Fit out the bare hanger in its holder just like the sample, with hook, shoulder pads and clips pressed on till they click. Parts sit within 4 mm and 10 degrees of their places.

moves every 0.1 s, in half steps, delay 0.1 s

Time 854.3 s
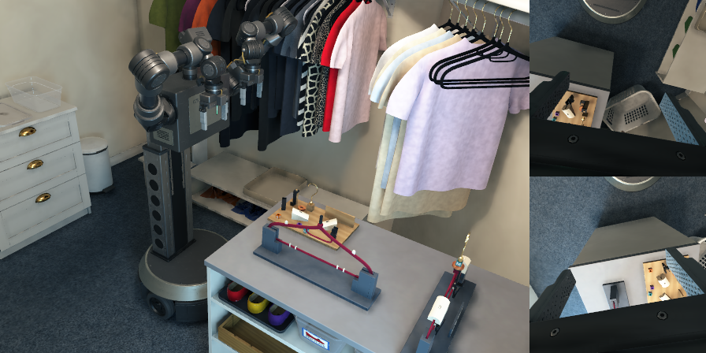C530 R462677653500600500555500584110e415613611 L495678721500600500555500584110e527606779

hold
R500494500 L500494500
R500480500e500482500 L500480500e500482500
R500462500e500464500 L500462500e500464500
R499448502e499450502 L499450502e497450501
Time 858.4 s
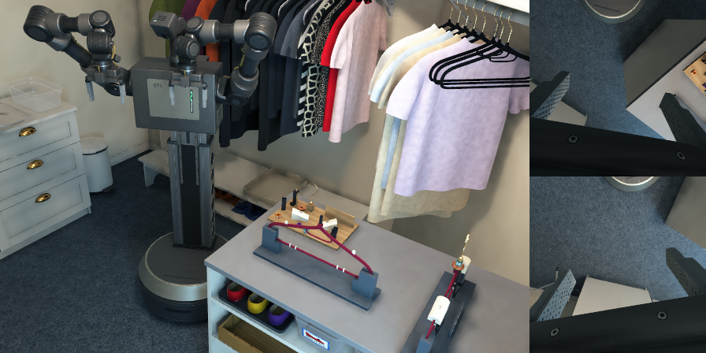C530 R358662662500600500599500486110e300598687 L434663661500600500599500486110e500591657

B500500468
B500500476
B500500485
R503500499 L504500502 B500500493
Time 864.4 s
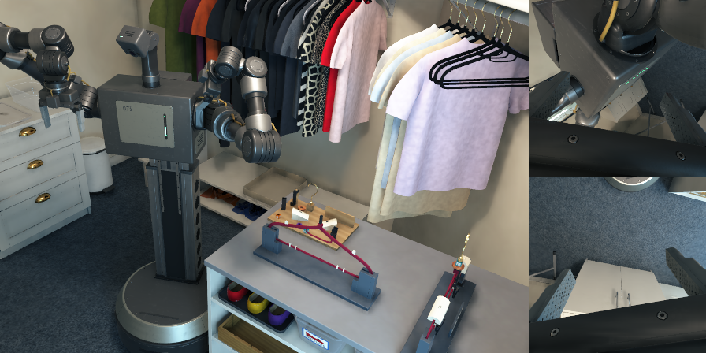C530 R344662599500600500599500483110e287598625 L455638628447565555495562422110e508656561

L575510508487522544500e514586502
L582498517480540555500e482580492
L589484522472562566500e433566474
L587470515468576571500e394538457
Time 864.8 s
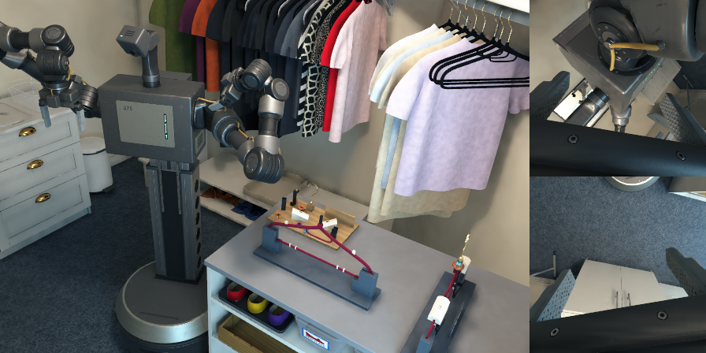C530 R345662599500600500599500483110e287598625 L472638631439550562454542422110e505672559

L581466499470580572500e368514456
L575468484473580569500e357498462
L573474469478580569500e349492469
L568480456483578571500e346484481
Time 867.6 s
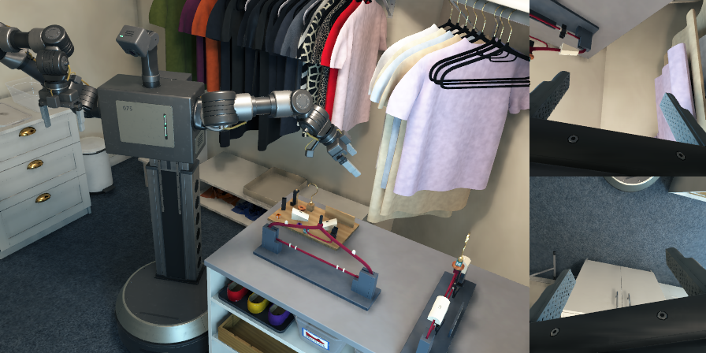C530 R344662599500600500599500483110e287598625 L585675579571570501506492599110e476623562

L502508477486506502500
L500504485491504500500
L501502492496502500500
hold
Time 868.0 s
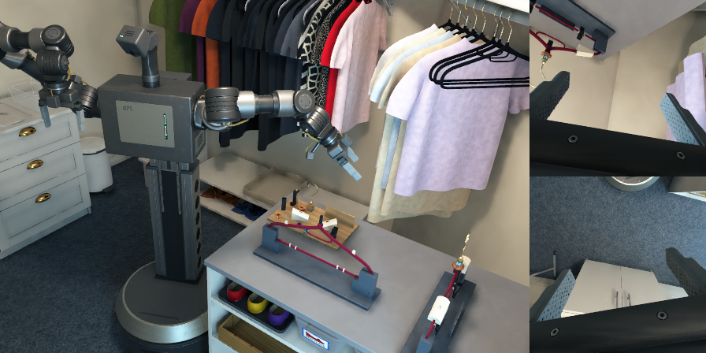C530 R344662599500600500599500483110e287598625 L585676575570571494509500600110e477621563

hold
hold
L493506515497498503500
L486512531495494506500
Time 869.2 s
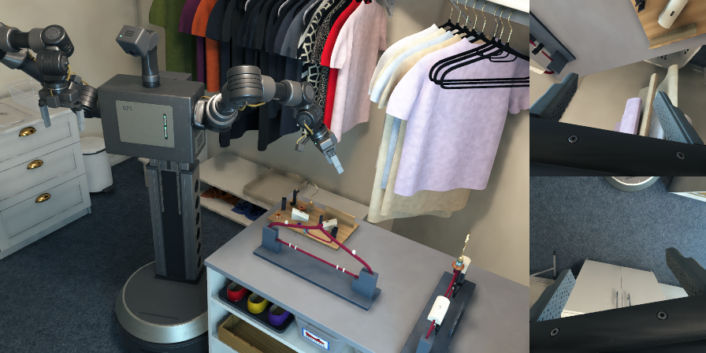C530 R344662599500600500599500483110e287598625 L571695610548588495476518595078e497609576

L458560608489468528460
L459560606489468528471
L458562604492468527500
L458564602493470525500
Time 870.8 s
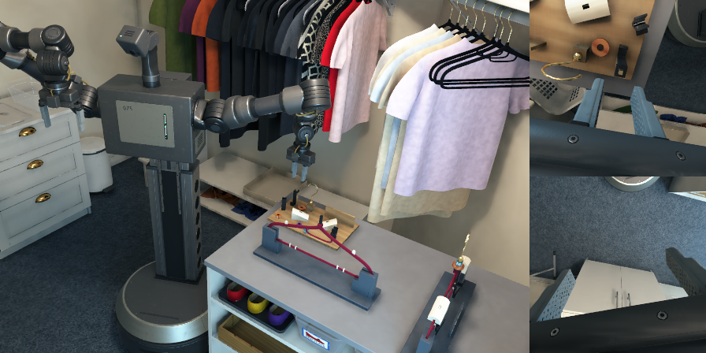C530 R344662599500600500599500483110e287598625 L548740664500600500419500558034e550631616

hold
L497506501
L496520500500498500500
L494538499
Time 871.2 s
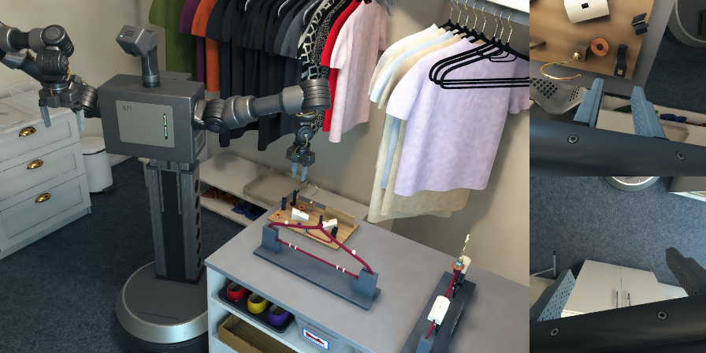C530 R344662599500600500599500483110e287598625 L547741664500600500418500558034e550632617

L496556500500496500500
L496564500e522556510
L497558501
L499544502
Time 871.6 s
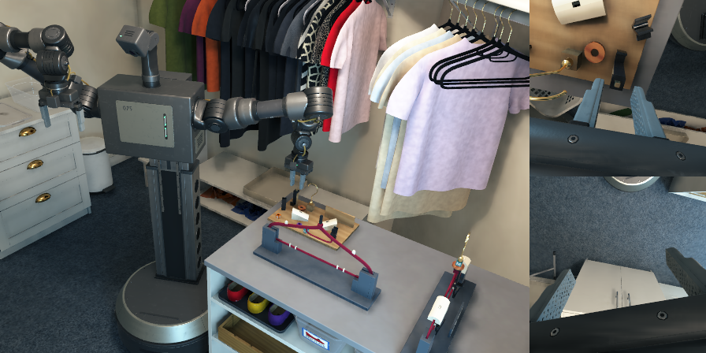C530 R344662599500600500599500483110e287598625 L547753664500600500417500556034e554641619

L500534500
L500522500
L500510500
hold
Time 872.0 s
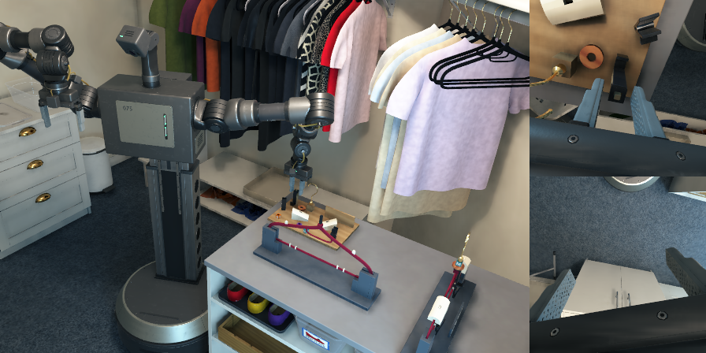C530 R344662599500600500599500483110e287598625 L547757664500600500417500556034e556645621

hold
L500500500500500500466
hold
hold
hold
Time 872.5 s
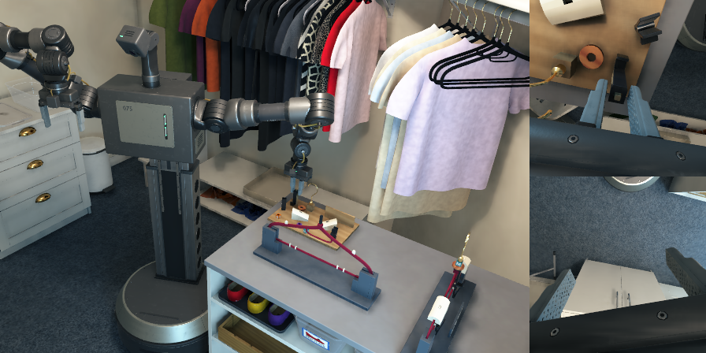C530 R344662599500600500599500483110e287598625 L547758664500600500417500556018e556645621

hold
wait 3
L500482500
L498464499
L499448493
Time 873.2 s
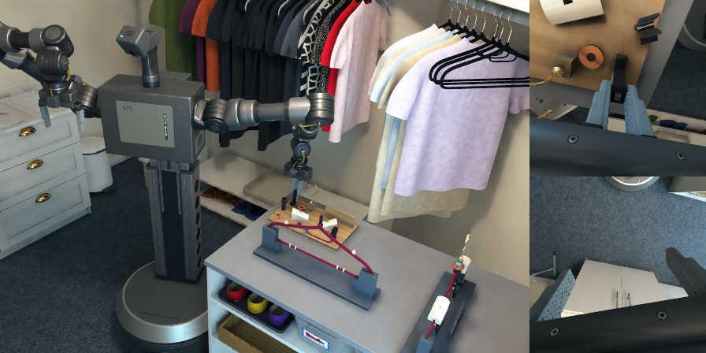C530 R344662599500600500599500483110e287598625 L547756664500600500417500556018e555643620

L502440481
L503432455501500498500
L506422428500500496500
L507418407501500494500
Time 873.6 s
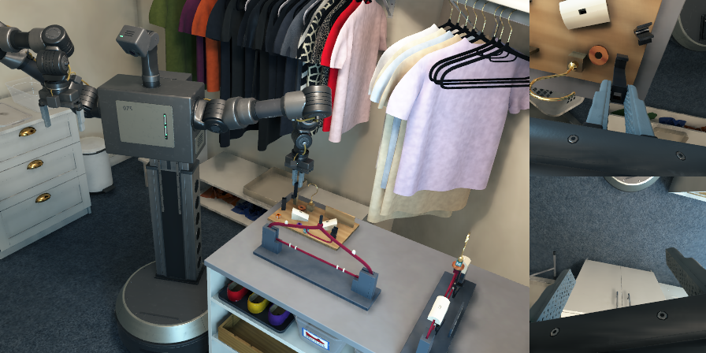C530 R344662599500600500599500483110e287598625 L547743658501600500417501556018e547630610

L506420395501500494500
L506424389502502495500
L508426385503502493500
L510428386501500492500
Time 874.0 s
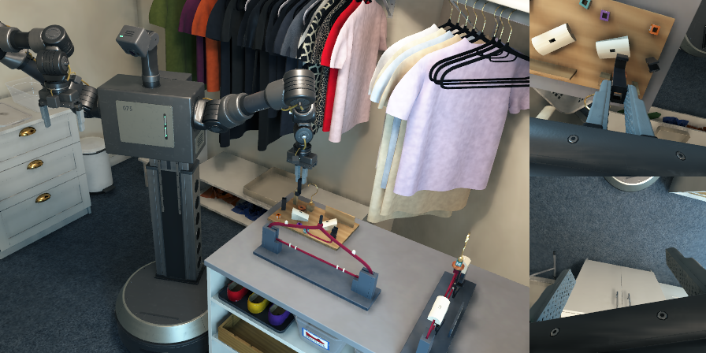C530 R344662599500600500599500483110e287598625 L548727637506600502418504557018e525614591

L508430385501500494500e376454435
L509432383501500494500e379462447
L507434382
L505438382500500496500
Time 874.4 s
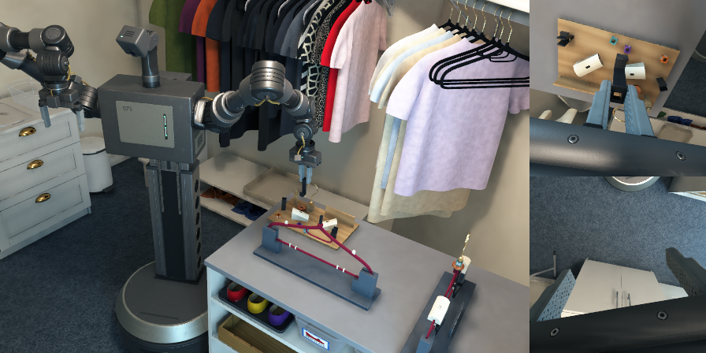C530 R344662599500600500599500483110e287598625 L550713614511599503418507557018e500607579

L503442381
L501448376497502501500
L498454374498502505500e454484499
L493470379496500509500e484486506
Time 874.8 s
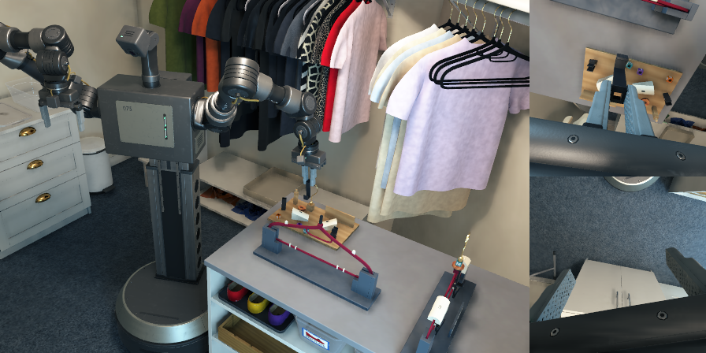C530 R344662599500600500599500483110e287598625 L550702590511599503418508557018e486605576

L492486382493500515500e509494509
L497506391494500517500e535508505
L506522400495500515500e548520500
L520536417e551530490
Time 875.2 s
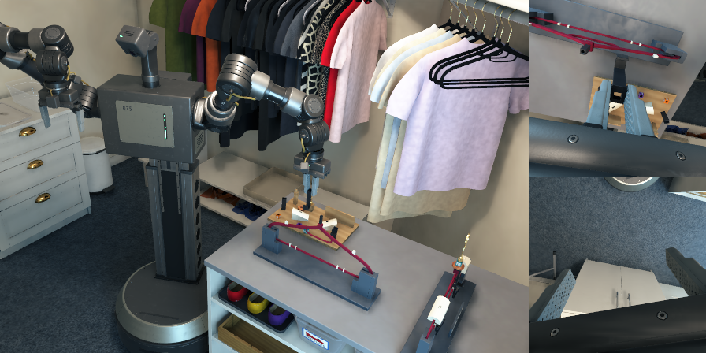C530 R344662599500600500599500483110e287598625 L549700567502600501418501557018e490605577

L527548440e547540484
L525550465500502500500e534540483
L517544481
L507526494
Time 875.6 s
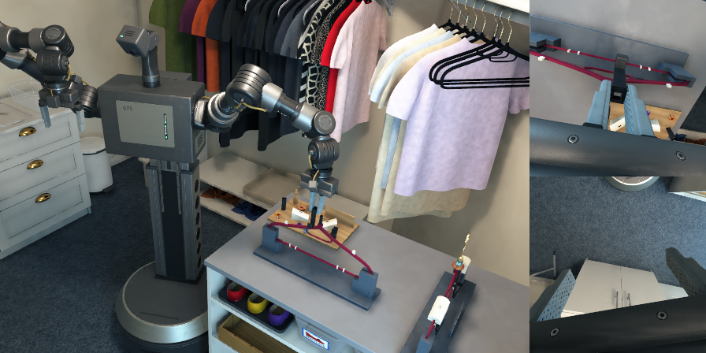C530 R344662599500600500599500483110e287598625 L553709555499600501418499558018e498613573

hold
L499500502
hold
hold
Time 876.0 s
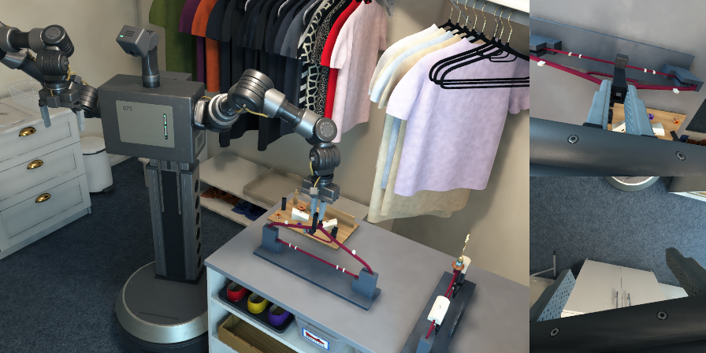C530 R344662599500600500599500483110e287598625 L553711555500600500419500558018e498614573

L503500503
L506502507
L507502510
L508500510
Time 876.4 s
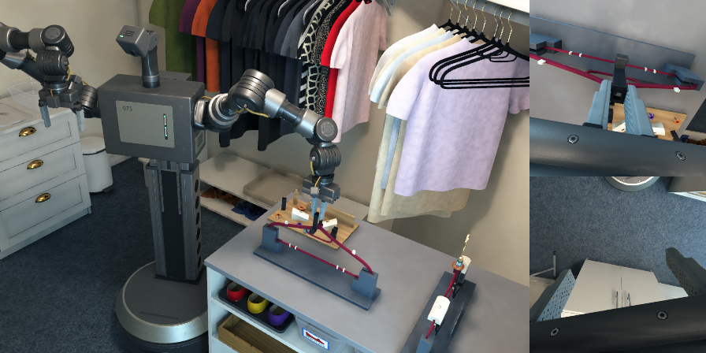C530 R344662599500600500599500483110e287598625 L554711556499600500419499558018e499614573

L508500510
L507500508
L507502508
L507502510
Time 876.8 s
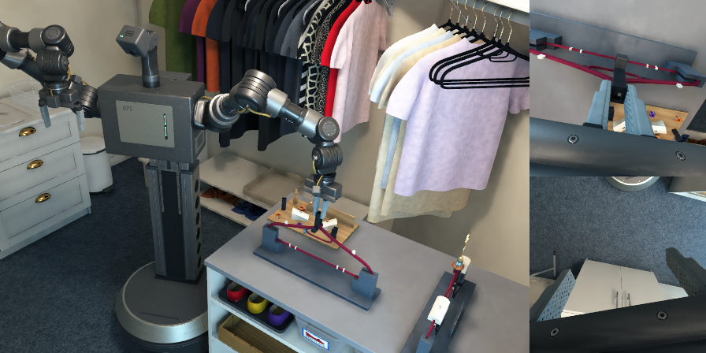C530 R344662599500600500599500483110e287598625 L556711558499600500419499558018e500614574

L508502510
L508504510
L507506508
L504508506
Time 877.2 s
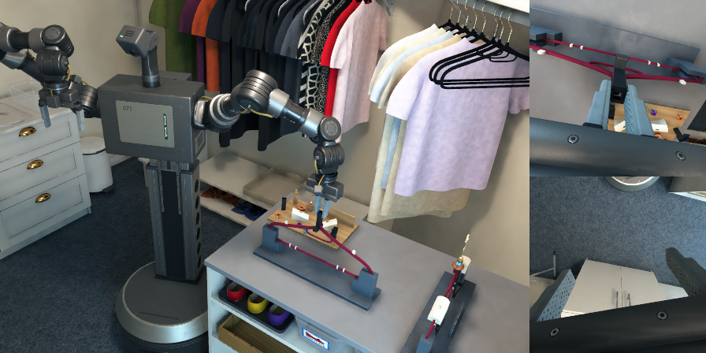C530 R344662599500600500599500483110e287598625 L558712560499600500419499558018e501615574

L503510503
L501510503
L501512503
L499512502
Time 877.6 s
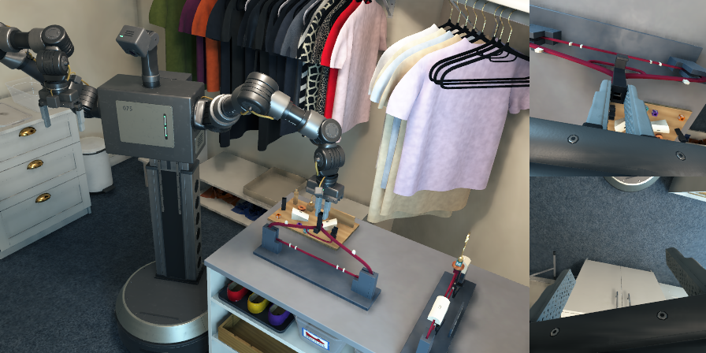C530 R344662599500600500599500483110e287598625 L558714560500600500419500558018e502616573

L500512500
L500512500
L500512500
L500512500
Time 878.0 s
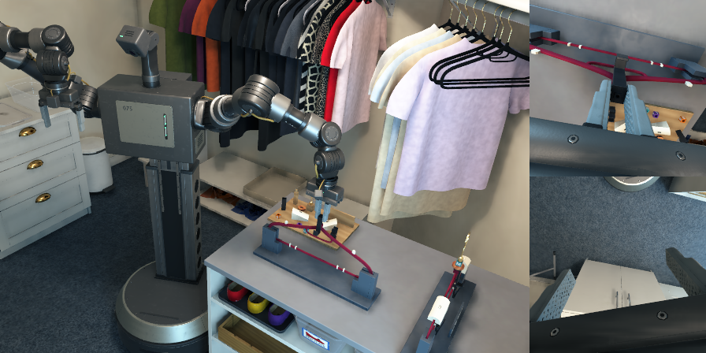C530 R344662599500600500599500483110e287598625 L558717560500600500419499558018e503618572

L500512500
L500512500
L500512500
L500512500
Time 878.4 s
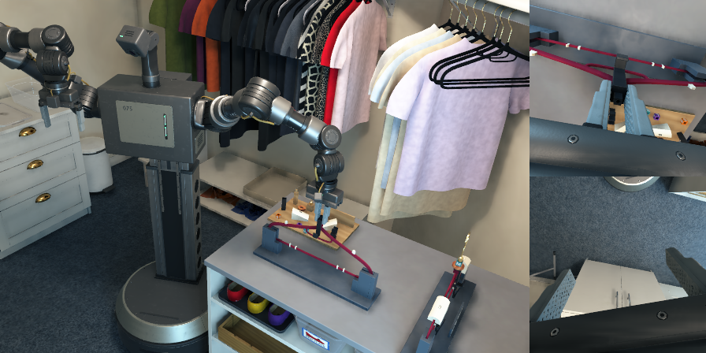C530 R344662599500600500599500483110e287598625 L558719560499600500419499558018e503619572

L500512500
L499512502
L499512502
hold
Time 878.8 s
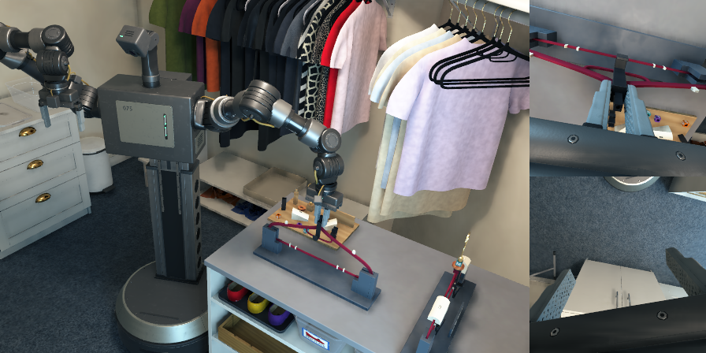C530 R344662599500600500599500483110e287598625 L558722560499600500419500558018e504621571

L500504500
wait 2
L500502500
L500500500500500500517
hold
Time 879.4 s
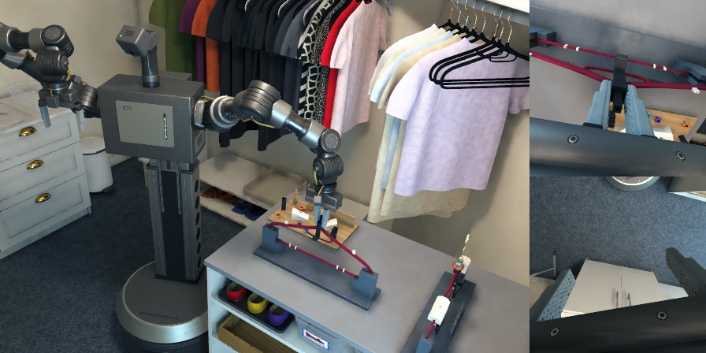C530 R344662599500600500599500483110e287598625 L558722560500600500419500558018e504621571

L500498500
hold
hold
hold
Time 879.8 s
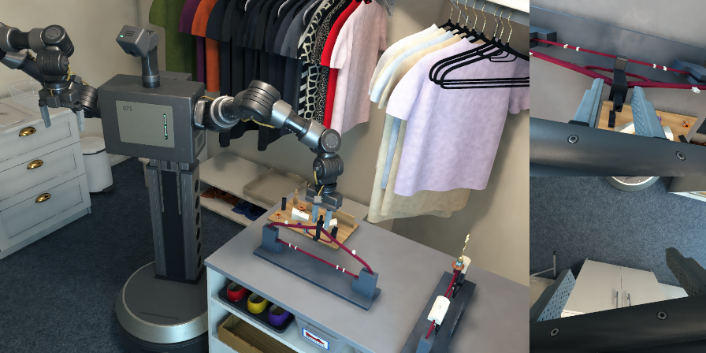C530 R344662599500600500599500483110e287598625 L558722560500600500419500558035e503621571

hold
L500484500
L500466500500498500500
L498442504500494500500e490458522
L500430511498488499500e485450528
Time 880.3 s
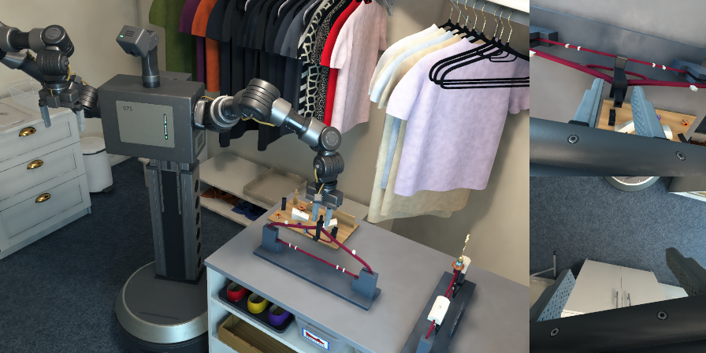C530 R344662599500600500599500483110e287598625 L558718560500600500418500557035e502617573

L499424526497482497500e481444533
L498428543497478497500
L497442569496474498500
L496458592496470498500
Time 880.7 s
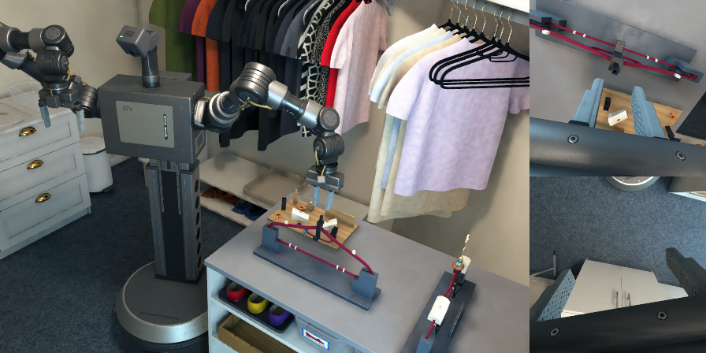C530 R344662599500600500599500483110e287598625 L558703566502600498411503546035e498606580

L495480612496468498500
L494496625496468498500e506472531
L494512631496468498500e520478533
L495518632498468499514
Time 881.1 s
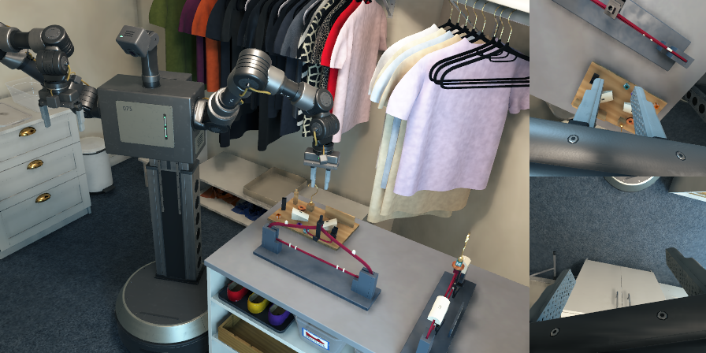C530 R344662599500600500599500483110e287598625 L557699589504600495404505526035e499600586

L494524631500470500500
L493526633502468501500
L491530632504468500500e556504536
L492532630507466499500e561508541
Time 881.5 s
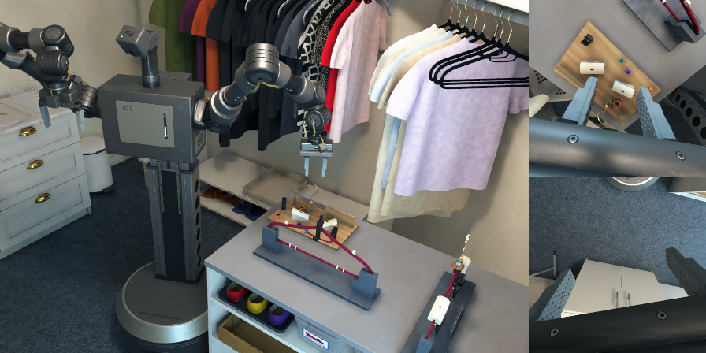C530 R344662599500600500599500483110e287598625 L556704615505600495400505504049e509599593

L492536630509466500500
L490538629510466498500
L489544627512464497500
L488550624512462497500
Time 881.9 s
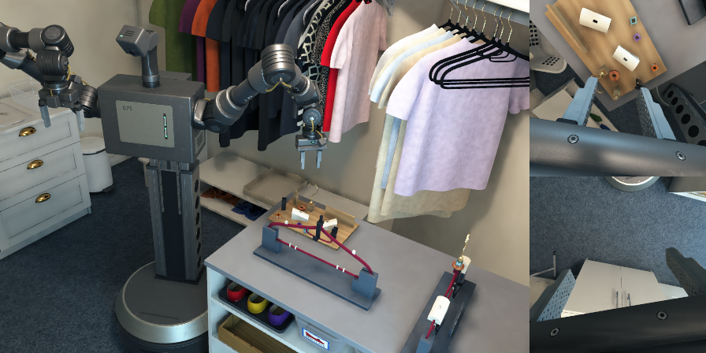C530 R344662599500600500599500483110e287598625 L554712641507600502402507481049e523604601

L489560611507460494500
L488570595501458492500e589566560
L488580565493460490500e590588549
L491584535487462490500e583600540
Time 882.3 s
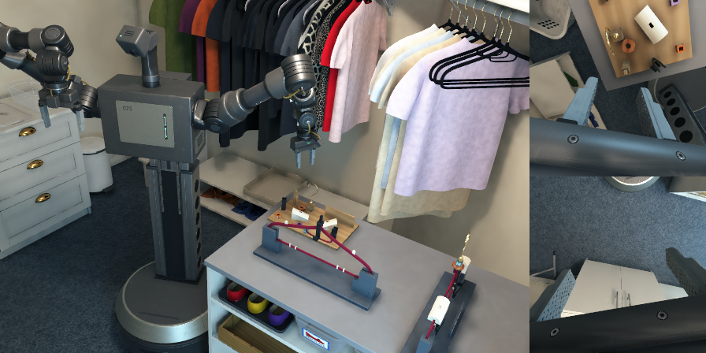C530 R344662599500600500599500483110e287598625 L552724662509599507412511455049e540617612

L491594500479462488500e576612545
L493600477471464487500e571624547
L494602464468464488500e560628547
L498594466470466489500
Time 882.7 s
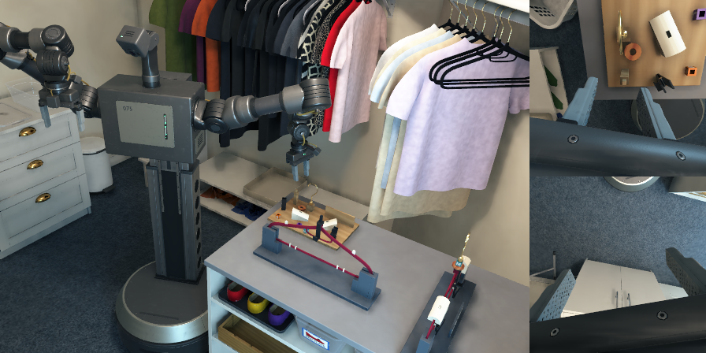C530 R344662599500600500599500483110e287598625 L550743662516599495427508432049e554640621

L502574472476472494500
L502550481484478497500
L502524490492488499500
L500508496
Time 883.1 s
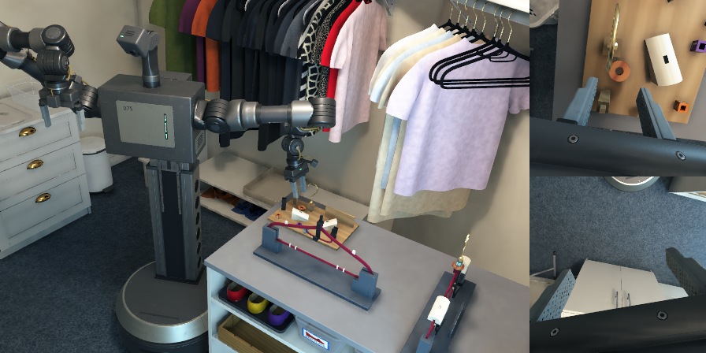C530 R344662599500600500599500483110e287598625 L550757657521596484441500419049e559652627

hold
hold
hold
L503510499
L506522496501500498500
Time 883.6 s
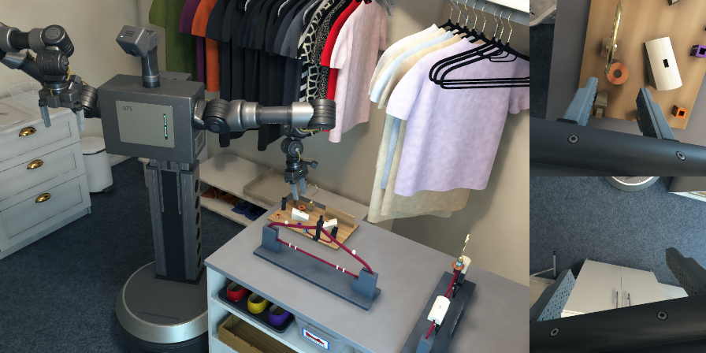C530 R344662599500600500599500483110e287598625 L550757657522596484441500419049e559653627

L510536493
L511544494
L510542493
L508536493
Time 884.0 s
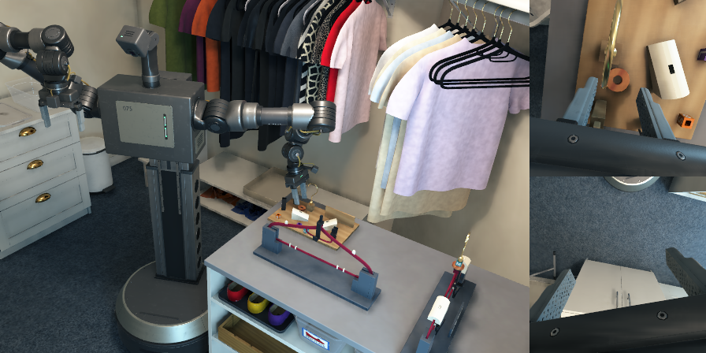C530 R344662599500600500599500483110e287598625 L552765656523596484441500419049e559656629

L507528494
L504522495
L503512499
hold
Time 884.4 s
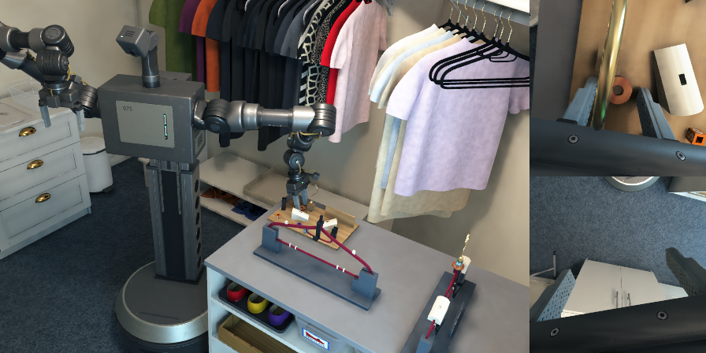C530 R344662599500600500599500483110e287598625 L554770654523596484441500419049e560658630

hold
L500500500500500500460
L500500500500500500460
L500500500500500500460
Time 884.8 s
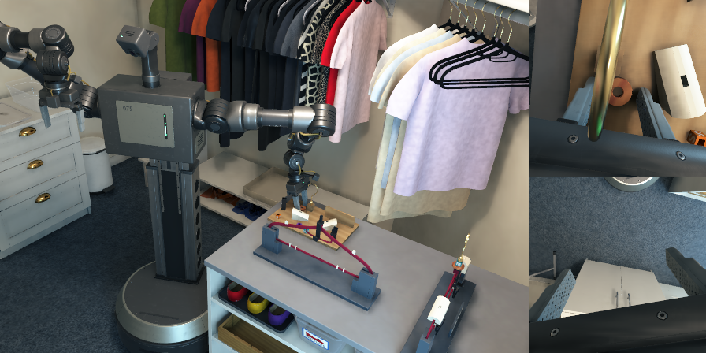C530 R344662599500600500599500483110e287598625 L554770654523596484441500419040e560659630

L500498500500500500460
hold
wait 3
L493486501
L488470501
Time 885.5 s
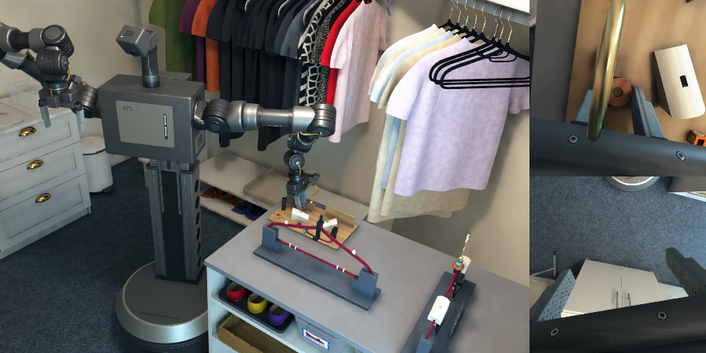C530 R344662599500600500599500483110e287598625 L554770654523596484441500419032e560658629

L482456501
L480450500e495482487
L480446500
L480446500499502502500
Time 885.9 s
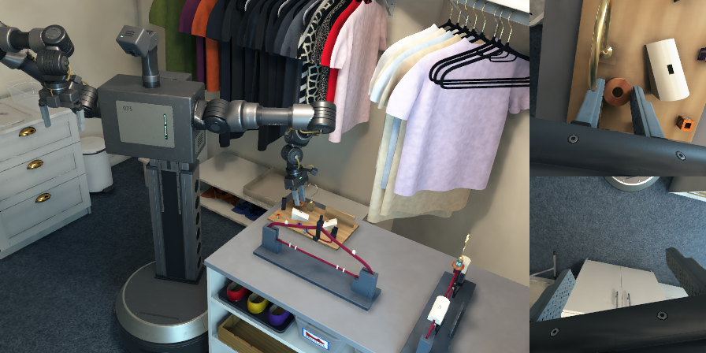C530 R344662599500600500599500483110e287598625 L550761655523596484441501419032e559654627

L486446492501514503500
L496444480505528504500
L511432457507540508500
L523418436508544510500
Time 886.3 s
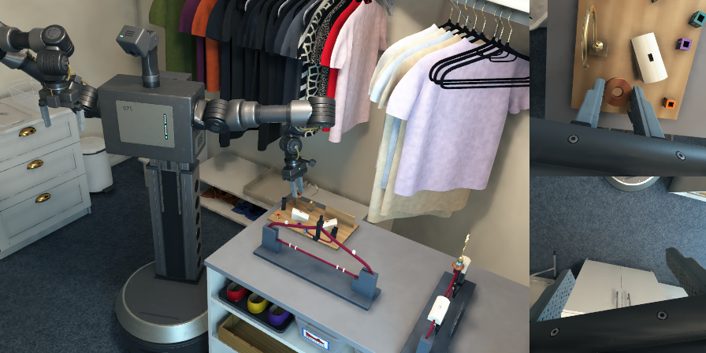C530 R344662599500600500599500483110e287598625 L548750652519597483432501427032e555642619

L533410423508542510500
L535410417507540510500
L537412414505538509500
L536414411503538508500
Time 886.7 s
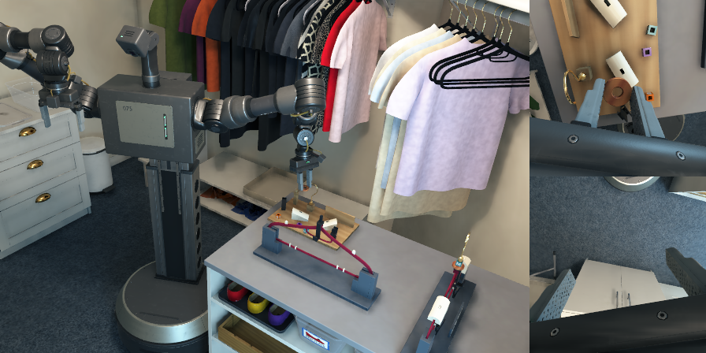C530 R344662599500600500599500483110e287598625 L554733637508599485414499450032e538622601

L529416408501540507500
L522416402498542505500
L515420399497542503500
L508420396493544501500
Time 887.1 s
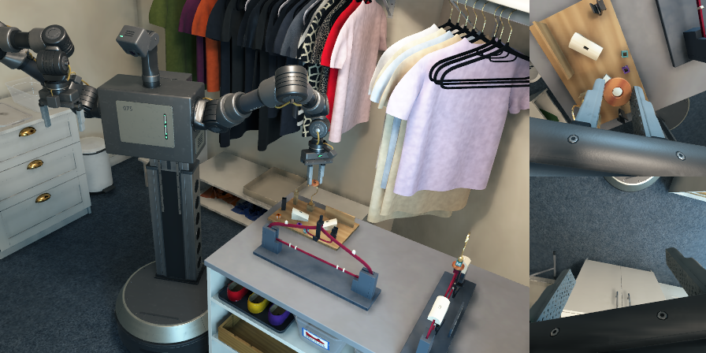C530 R344662599500600500599500483110e287598625 L560716618499599485403495475032e522611592

L503426392492546499500
L500432388490546498500
L497446380490548498500
L498460378490550498500
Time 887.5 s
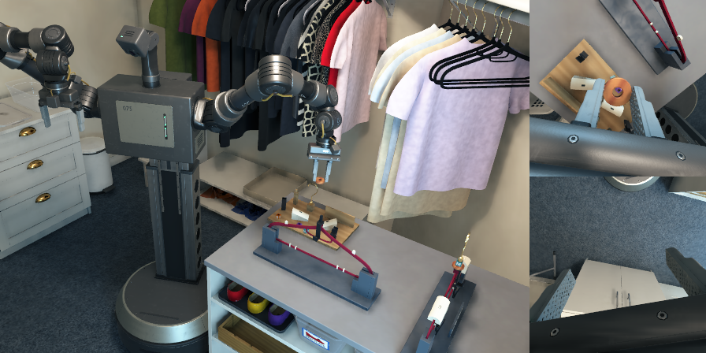C530 R344662599500600500599500483110e287598625 L560702596494598481400495506032e511605588

L500482375490550498500
L501500377490550498500
L500520397491544500500
L501534419491538500500e523532488
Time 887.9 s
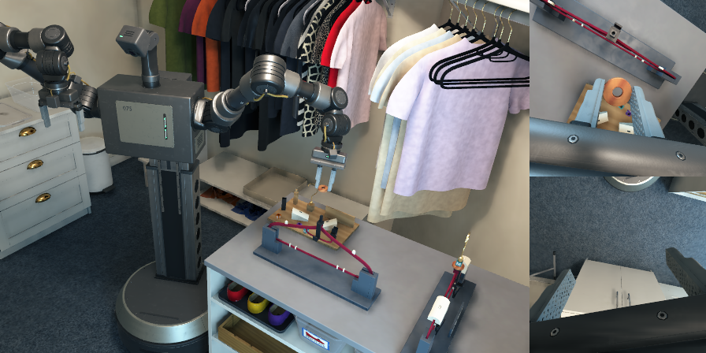C530 R344662599500600500599500483110e287598625 L559698572488597479409498540032e510608584

L502542452492528499500e524530491
L502538477494520499500e519526491
L501524494
hold
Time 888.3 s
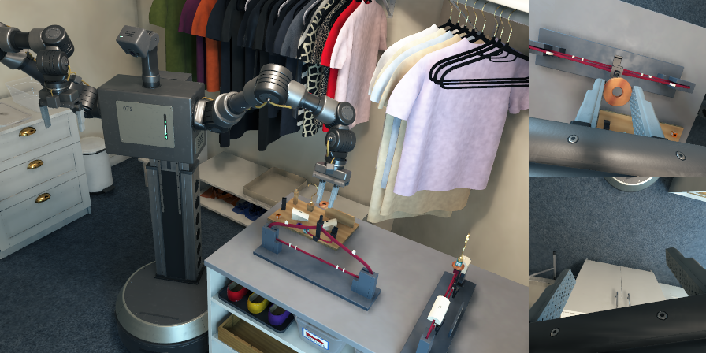C530 R344662599500600500599500483110e287598625 L560706563484596477418500557032e514613583

L500502500500500500500
hold
hold
L498502499
L497504497
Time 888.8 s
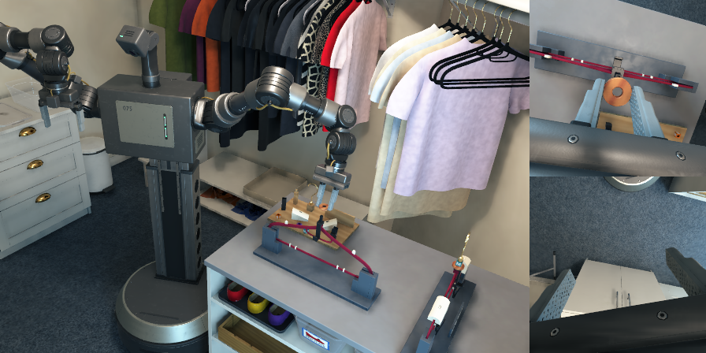C530 R344662599500600500599500483110e287598625 L560706562484596477418500557032e514614582

L494506493
L494508493
L494510493
L496510494
